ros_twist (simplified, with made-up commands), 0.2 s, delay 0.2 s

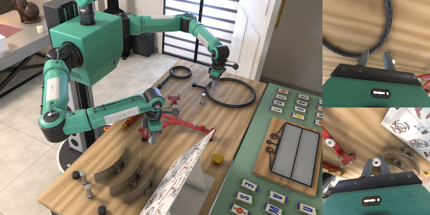R 598 -293 126, 0 -1 -100, 68 -74 1, 26. L 672 276 91, 0 0 -100, 0 -100 0, 44. Base. Camera 1037 -1076 1006, -36 70 -62, 88 48 3

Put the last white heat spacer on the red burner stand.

right_twist: {linear: {x: 0.086, y: 0.221, z: 0.002}, angular: {x: -0.01, y: 0.01, z: 0.10}}
right_gripper: {position: 0.000}
left_twist: {linear: {x: 0.000, y: 0.000, z: 0.000}, angular: {x: 0.00, y: 0.00, z: 0.00}}
left_gripper: {position: 0.044}
cmd_vel: {linear: {x: 0.000, y: 0.000}, angular: {z: 0.00}}
